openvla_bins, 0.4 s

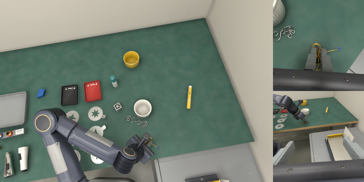R 177 596 435, -1 -73 68, 100 -7 -7, 110. L 55 238 835, 42 -3 90, 70 65 -30, 9. Camera 880, -5 -37 -93

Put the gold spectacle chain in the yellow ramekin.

128 128 127 128 128 128 255 128 127 128 129 128 128 0
